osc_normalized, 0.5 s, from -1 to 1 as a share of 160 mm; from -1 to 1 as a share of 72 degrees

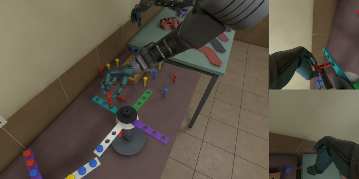R 282 -210 248, 0 0 -100, 57 -82 0, 60, tips 15 9 124, 21 84 125, 4 84 125, -12 85 122. L 354 481 289, 34 73 -59, -90 43 1, 20, tips 16 -30 124, 23 -64 125, 6 -65 125, -11 -43 56. Base. Camera 240 915 797, 3 -67 -74, -100 -6 2

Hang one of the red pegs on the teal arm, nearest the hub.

[0.000, 0.000, 0.000, 0.000, 0.000, 0.000, -0.24, 0.000, 0.000, 0.000, 0.000, 0.000, 0.000, 0.000, 0.000, 0.000, 0.000, 0.000, 0.000, -0.001, -0.002, -0.147, 0.028, 0.009, 0.000, 0.90, 0.000, 0.000, 0.000, 0.000, 0.000, 0.000, 0.000, 0.000, 0.000, 0.000, 0.000, 0.000, 0.000, 0.000, 0.000]
